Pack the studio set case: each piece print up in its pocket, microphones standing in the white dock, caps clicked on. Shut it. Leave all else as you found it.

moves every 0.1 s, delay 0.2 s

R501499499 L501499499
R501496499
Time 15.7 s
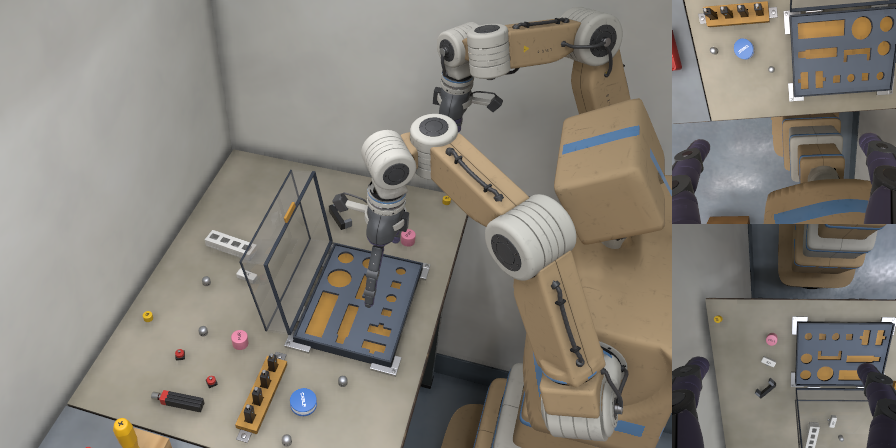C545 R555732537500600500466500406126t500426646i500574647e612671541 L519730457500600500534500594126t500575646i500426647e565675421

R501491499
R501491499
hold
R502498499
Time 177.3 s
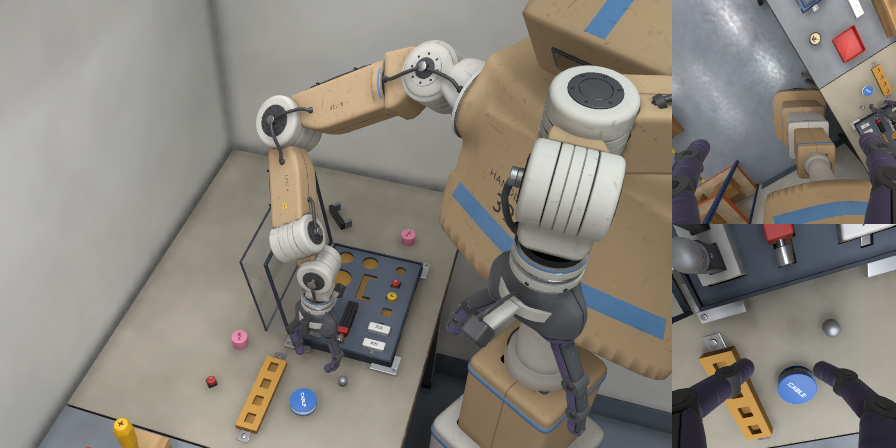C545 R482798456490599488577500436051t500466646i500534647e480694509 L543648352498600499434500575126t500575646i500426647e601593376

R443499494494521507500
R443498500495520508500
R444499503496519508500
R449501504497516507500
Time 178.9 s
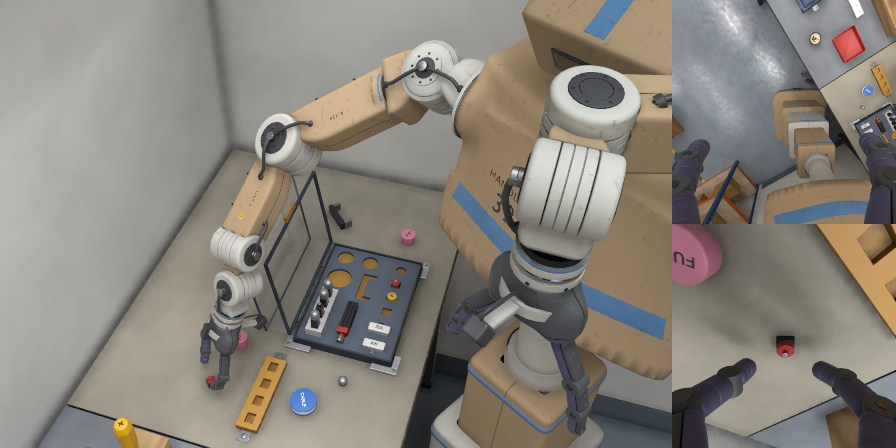C545 R437805455468594485543500410041t500473646i500530647e481699499 L543648352498600499434500575126t500575646i500426647e601593376

R502509500t500504499i500495499
R502506500t500509498i500489497
Rt500500499i500498500
Rt500497501
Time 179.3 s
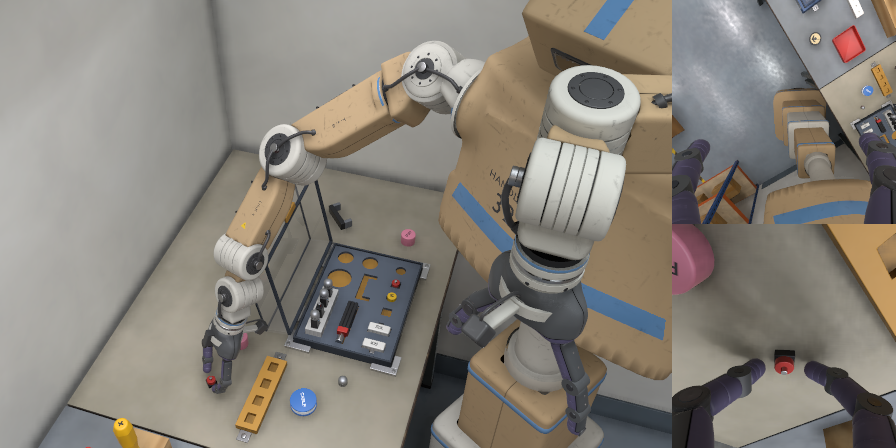C545 R437810455469594484545500411028t500478646i500523646e482702497 L543648352498600499434500575126t500575646i500426647e601593376

hold
hold
Rt500505500i500495500
hold
Rt500506500i500495500
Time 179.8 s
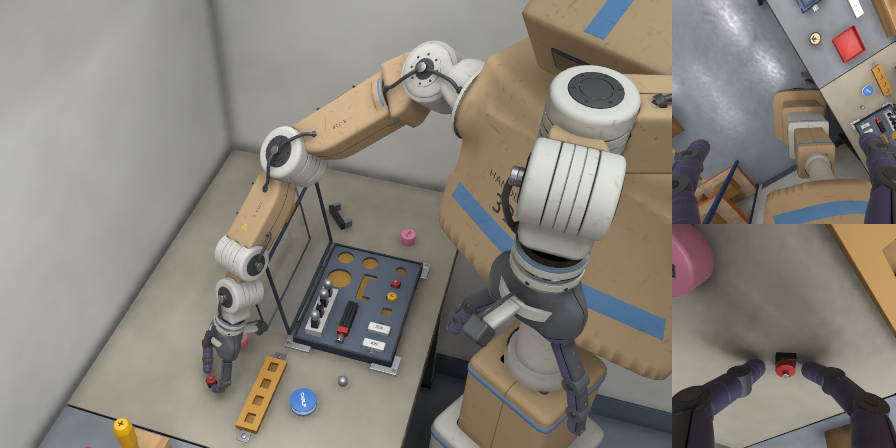C545 R437810455468594484545500411031t500475646i500523647e482702496 L543648352498600499434500575126t500575646i500426647e601593376

Rt500505500i500495500
Rt500505500i500495500
Rt500506500i500495500
Rt500506500i500494500
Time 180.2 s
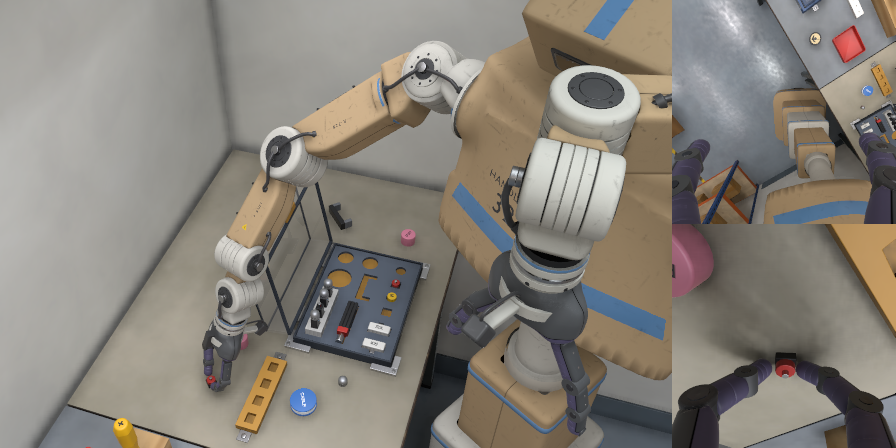C545 R437810455468594484545500411017t500483646i500517647e482702496 L543648352498600499434500575126t500575646i500426647e601593376

Rt500503499i500494498
Rt500506496i500489495
Rt500510495i500484493
R502491500i500486493
R503479500t500511496i500485494
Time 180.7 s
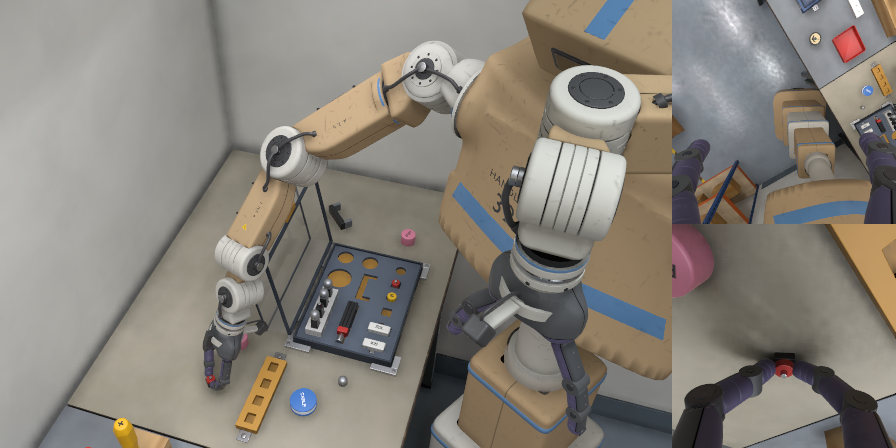C545 R437810455468594484545500411012t500485646i500514647e482702496 L543648352498600499434500575126t500575646i500426647e601593376

R514470499500498500500
R534469497500495500500i500486494
R553475495500490500500e497484527
R563487494500486500500e501492520
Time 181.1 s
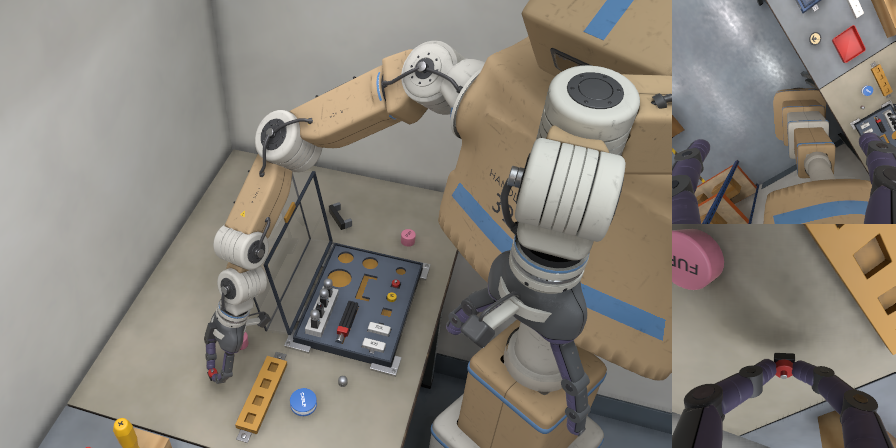C545 R443800455469594483548500412012t500486646i500514646e480696506 L543648352499600499434500575126t500575646i500426647e601593376

R568495496500484500500e505499515
R568499500500484499500e507503514
R568499508500483499500e508502517
R566500517499483500500e509502520
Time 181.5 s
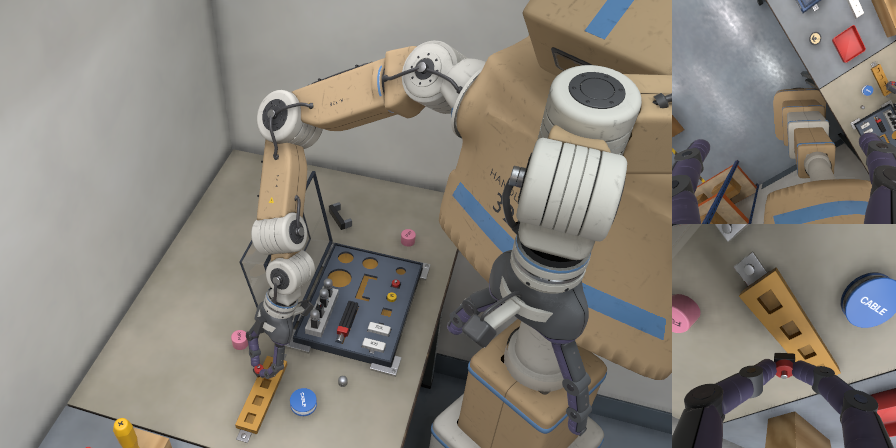C545 R469797453473594478565501424012t500486646i500514646e481694513 L543648352498600499434500575126t500575646i500426647e601593376

R561499527499484500500
R559499536500483499500
R553499542500483500500
R550499546499483500500
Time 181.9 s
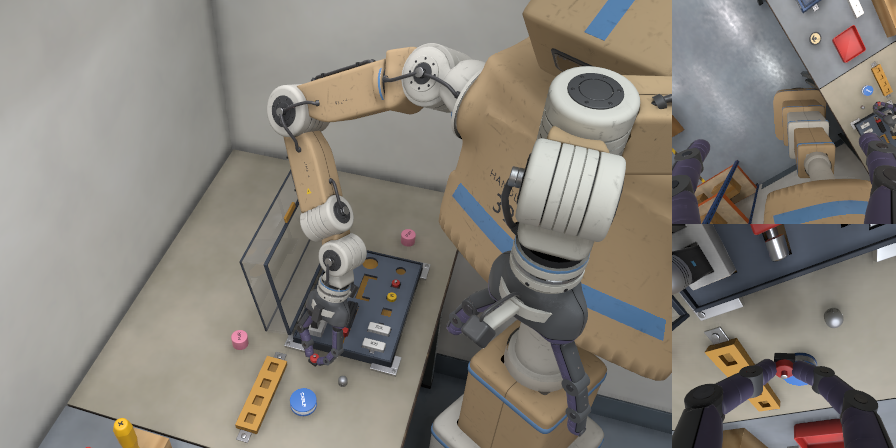C545 R494797463479594472581500441012t500486646i500514646e486694523 L543648352498600499434500575126t500575646i500426647e601593376

R547499548499484500500
R546500549499484500500
R543502547499487501500
R538505541499491501500
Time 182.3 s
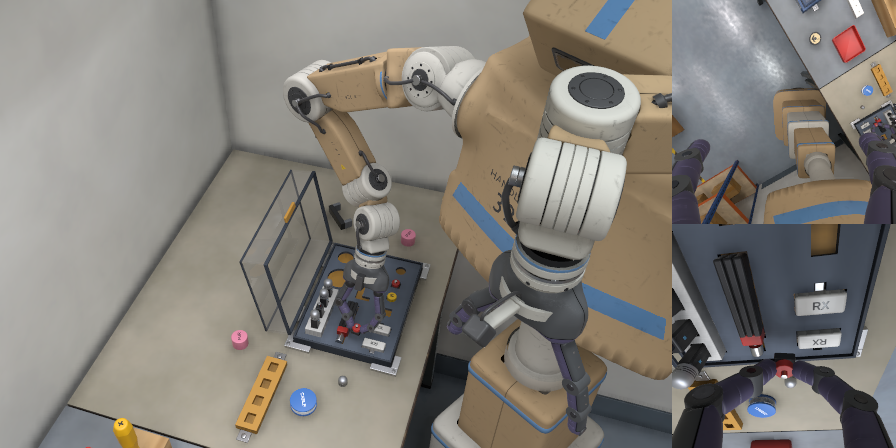C545 R514797483487594468592500461012t500486646i500514646e492693534 L543648352498600499434500575126t500575646i500426647e601594376

R527510528
R517514517500498500500e509513497
R507513507
R502506501
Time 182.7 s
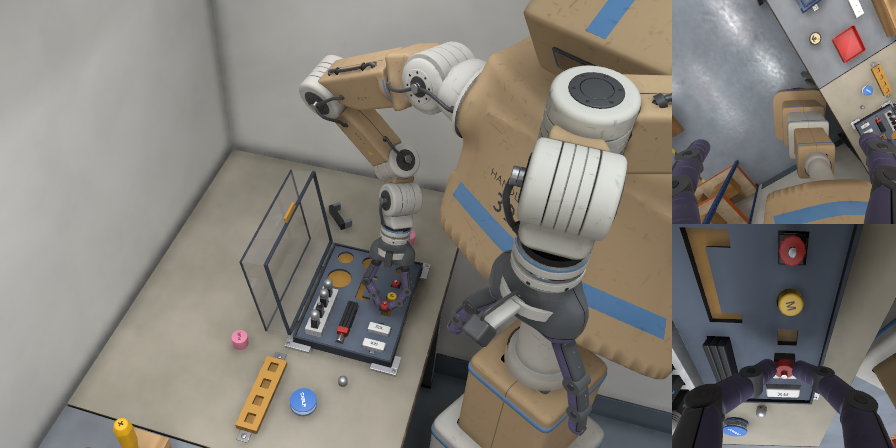C545 R525802496489593466595500469012t500486646i500514646e498696537 L544648352498600499434500575126t500575646i500426647e601594376

hold
hold
R501502500
R501504500500501500500
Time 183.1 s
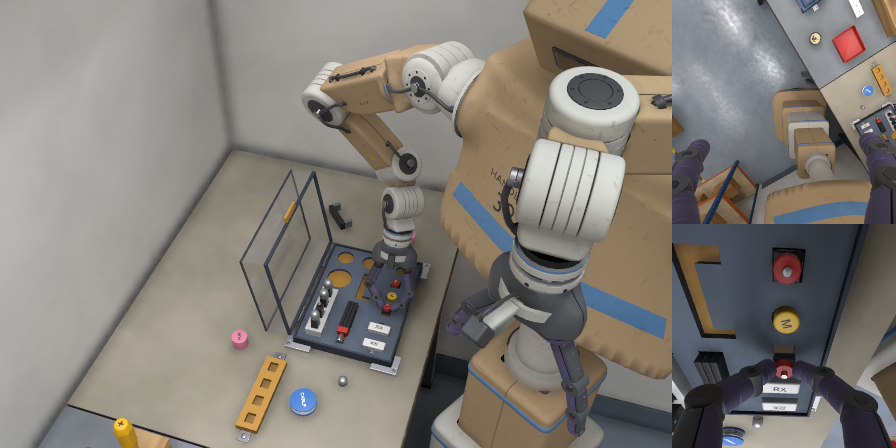C545 R526803496489593466595500470012t500486646i500514646e499698536 L543648352498600499434500575126t500575646i500426647e601593376

R501504500
R501503500
R501502500
R501501500
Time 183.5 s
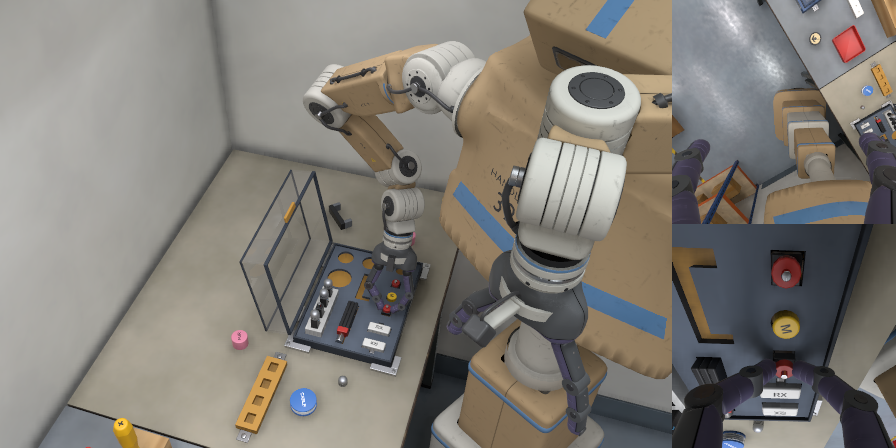C545 R525805496489593466595500469012t500486646i500514646e499699535 L543648352498600499434500575126t500575646i500426647e601593376

R501500500
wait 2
Rt500505498i500492497
Rt500499500i500499500
Rt500498500i500502500
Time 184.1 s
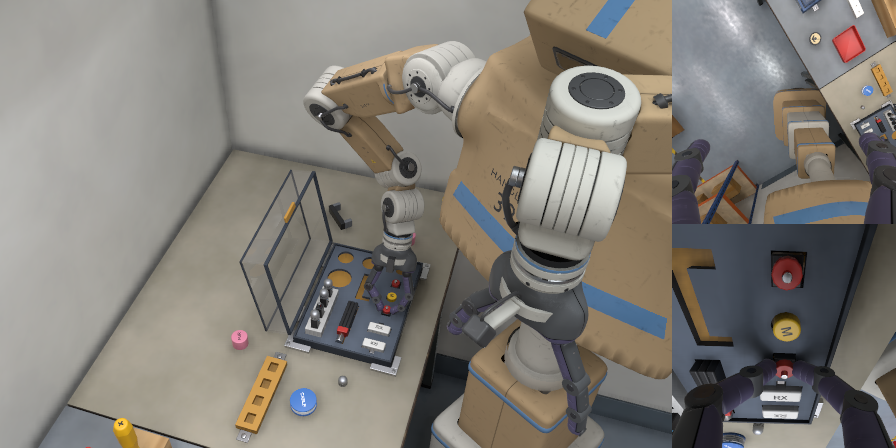C545 R525806496489593466595500469012t500486646i500515646e499699535 L543648352498600499434500575126t500575646i500426647e601593376

Rt500496500i500504500
Rt500489500i500511500
Rt500487500i500512500
Rt500488500i500512500
Rt500492500i500509500
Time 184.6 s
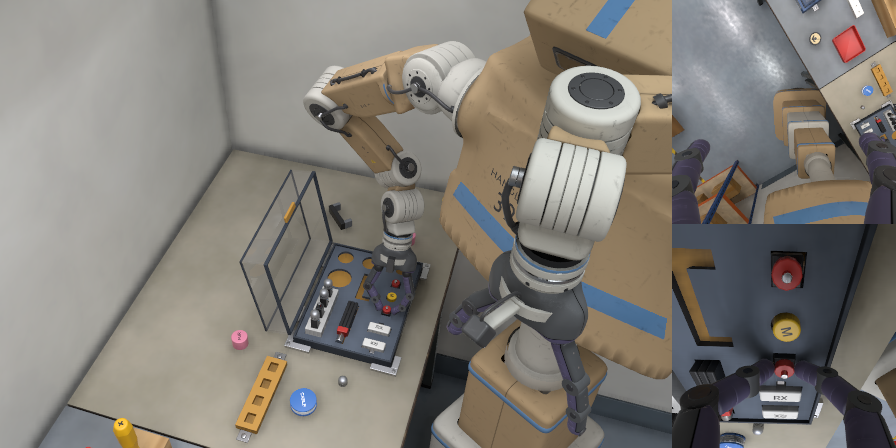C545 R525806496489593466595500469024t500479646i500520646e499699535 L543648352498600499434500575126t500575646i500426647e601593376

R502498500
R502494500t500499500i500499500
R501490500t500506499i500490498
R501487500t500511498i500484497
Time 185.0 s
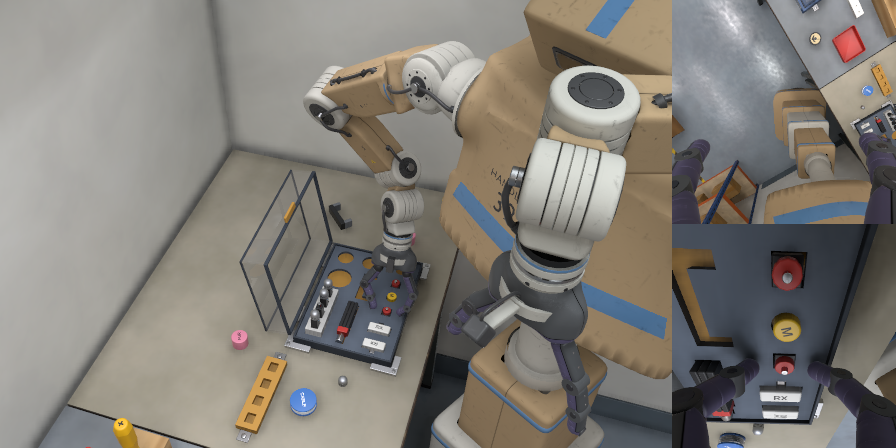C545 R526806496489594466595500469044t500469646i500530646e499699535 L543648352498600499434500575126t500575646i500426647e601593376

R503485504t500500501i500501501
R507485512500501500500t500501500i500498500
R513487524500508500500t500497501i500506502
R520491537501518500500
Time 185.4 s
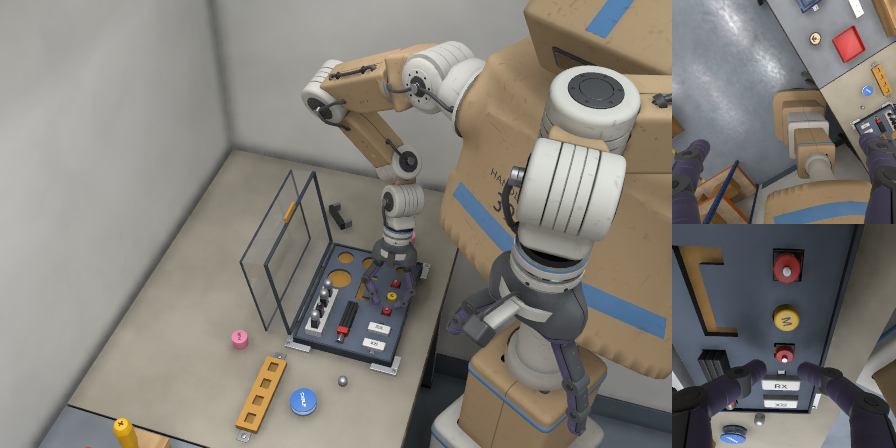C545 R526801497489594466595500469030t500475645i500521645e499695538 L543648352498600499434500575126t500575646i500426647e601593376

R523495542501528500500
R522498540501534500500t500500501
R520499535501537500500
R519499533502538500500e534508512
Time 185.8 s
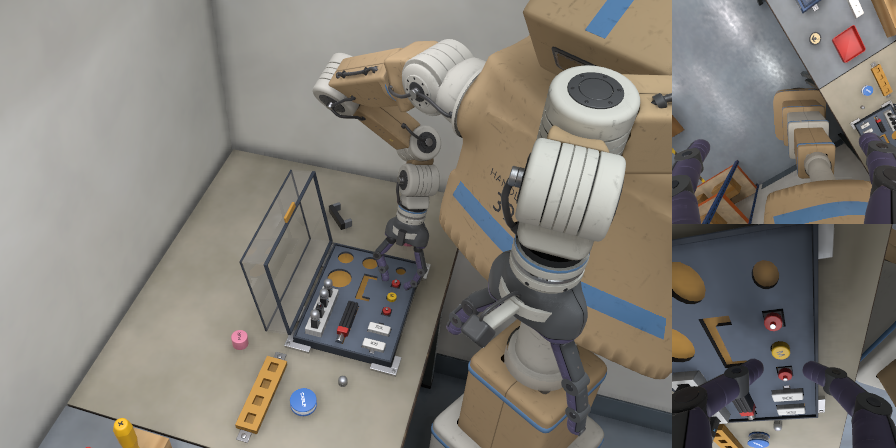C545 R533798512482594472582499443034t500474645i500525646e508698543 L544648352498600499434500575126t500575646i500426647e601593376

R519499533502538500500e535501515
R518499533501537499500e534495516
R518498533501537499500e529493514
R518498534501538499500
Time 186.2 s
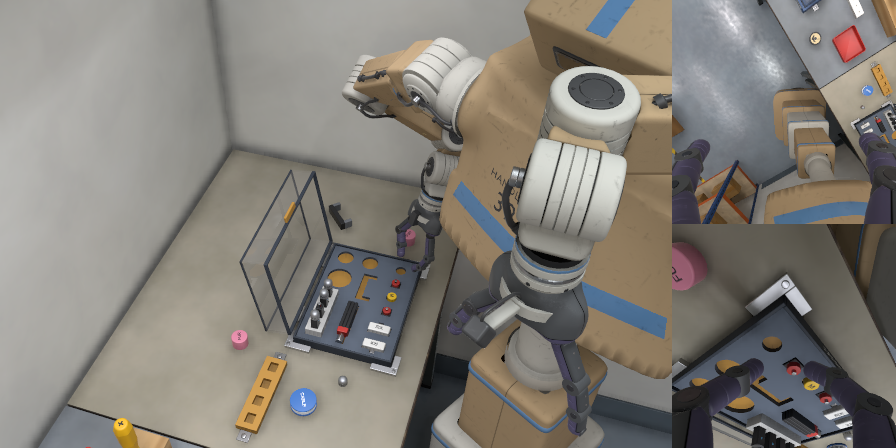C545 R540798526471595486542500409034t500474646i500525647e522699548 L543648352498600499434500575126t500575646i500426647e601593376

R517499533501538499500
R516499532500537499500
R517499533500538499500
R517499532500537498500
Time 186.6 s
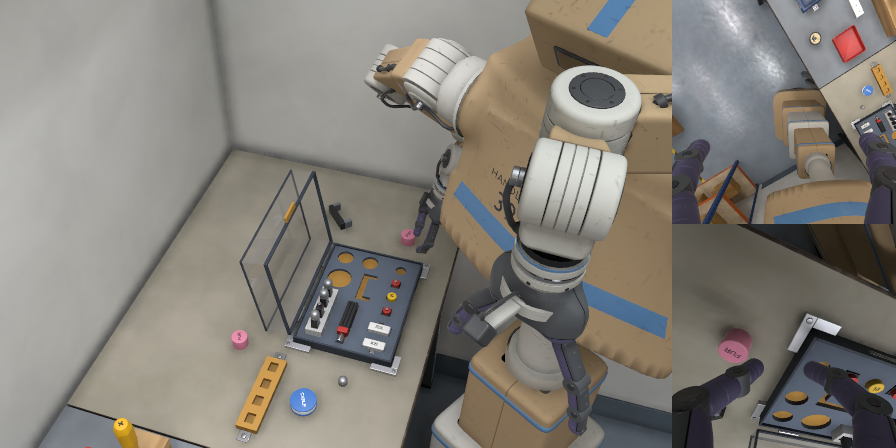C545 R546798541470595503489500401034t500474646i500525647e529697552 L544648352498600499434500575126t500575646i500426647e601593376

R517499533500538498500e498493504
R516498533499537498500e494493503
R516498534499538499500e493491504
R517498534499538499500
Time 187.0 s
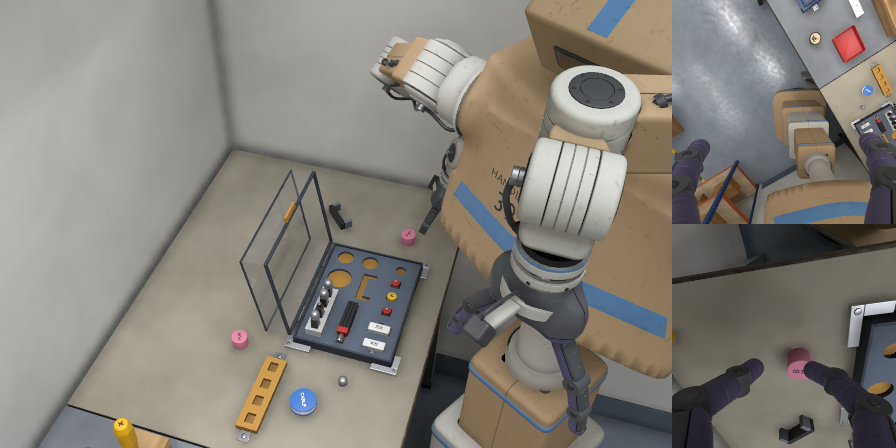C545 R553798555478596516441500419034t500474646i500525647e530694554 L544648352498600499434500575126t500575646i500426647e601594376

R517499534499538499500
R518499536499538498500
R518501537499533499500
R518505538499525499500
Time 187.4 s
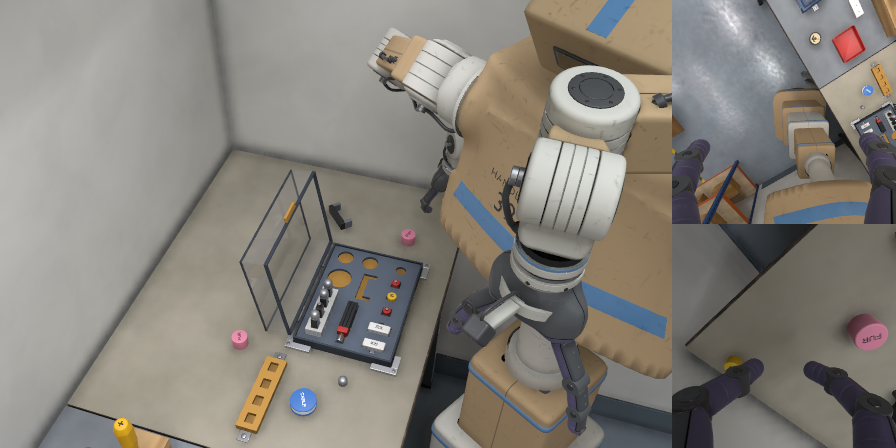C545 R560798569490597523408500461034t500474646i500525647e529690556 L544648352498600499434500575126t500575646i500426647e601594376

R516510531499516499500
R510514518
R505512506500502500500
R502506501
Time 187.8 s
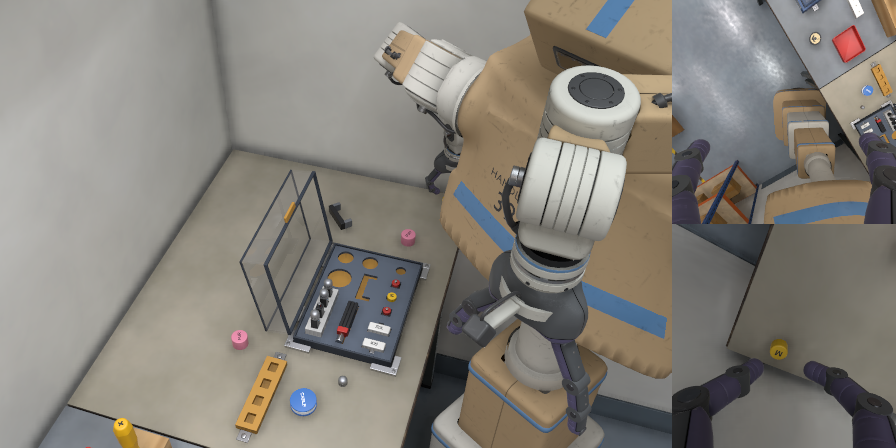C545 R567801583499597523400501491034t500474646i500525647e535691556 L544648352498600499434500575126t500575646i500426647e601594376

hold
R500499499
hold
hold
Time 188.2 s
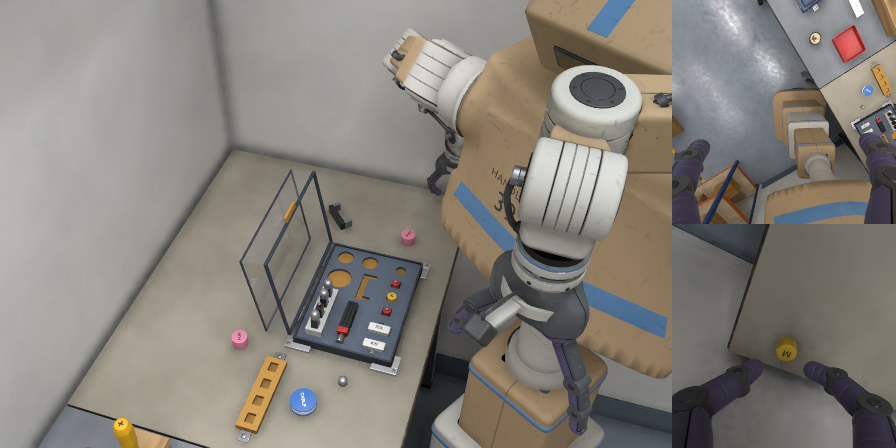C545 R567804584498597523400500492034t500474646i500525647e536692555 L544648352498600499434500575126t500575646i500426647e601594376

hold
R500499499
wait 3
R501503500
R500508499501500501500
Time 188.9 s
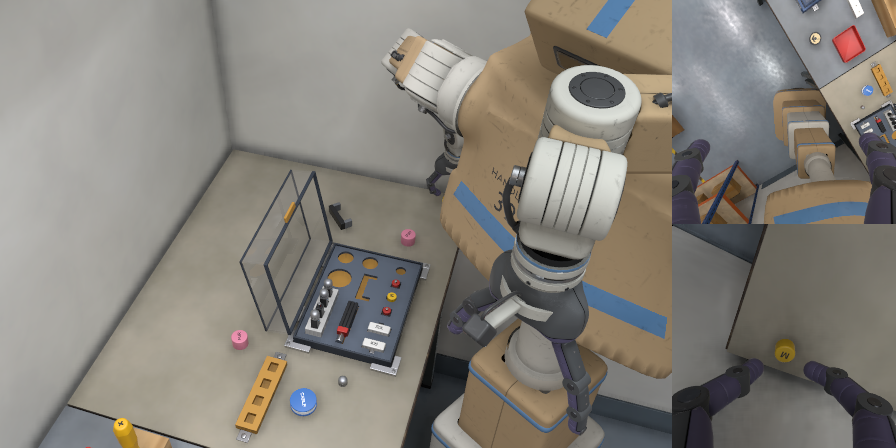C545 R567804584498597523400500492034t500474646i500525647e536692555 L544648352498600499434500575126t500575646i500426647e601594376

R500511498
R500509499
R501508499
R501505500
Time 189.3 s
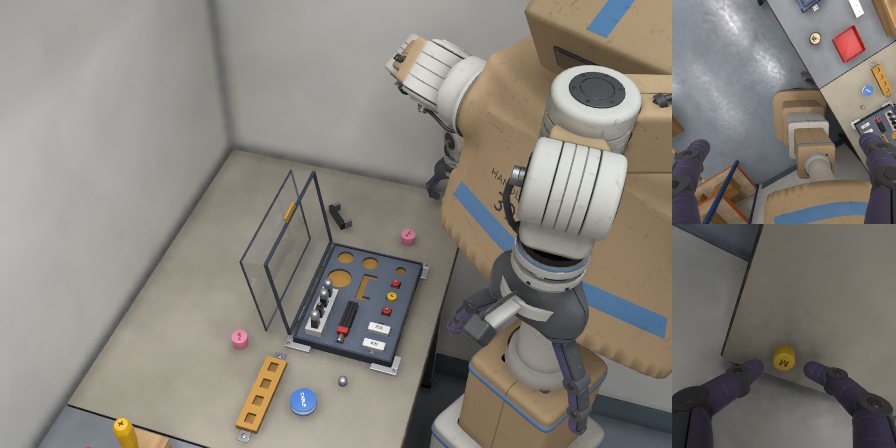C545 R566808584498597524400500492034t500474646i500525647e538695554 L544648352498600499434500575126t500575646i500426647e601594376

R501502500
hold
hold
Rt500506500i500495500
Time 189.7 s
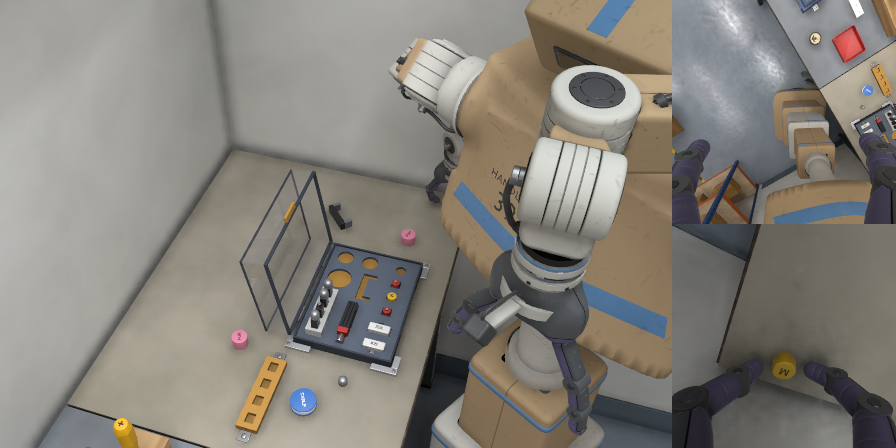C545 R567810584498597524400500492034t500474646i500525647e540696553 L544648352498600499434500575126t500575646i500426647e601594376

hold
Rt500506500i500495500
Rt500506500i500495500
Rt500506500i500495500
Rt500506500i500495500
